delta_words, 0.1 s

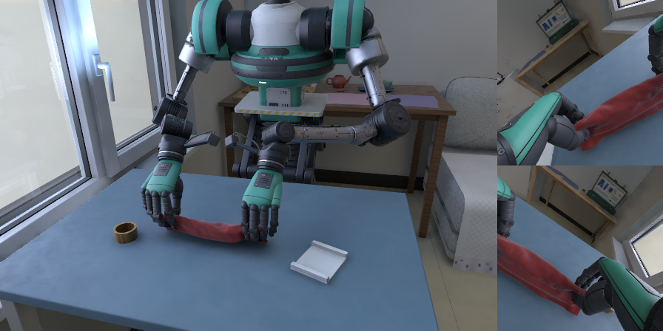R -187 437 727, 5 99 -11, -30 -9 -95, 5, tips 15 35 124, 21 54 126, 4 56 125, -13 50 122, -27 51 109. L -6 437 668, -10 99 -5, 29 7 95, 6, tips 15 -31 125, 21 -52 126, 4 -52 126, -12 -48 122, -28 -49 109. Base. Camera 478, -1 39 92, 100 3 0

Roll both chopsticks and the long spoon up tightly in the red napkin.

R right 1 up 10 near 1 tipnear 3 close 5t501508498i500495498m500499500r500501500l500500500 L left 1 up 9 near 2 tipnear 2 tipleft 1 close 6t501489497i500505498m501504498r500501500l500499500 B500500500
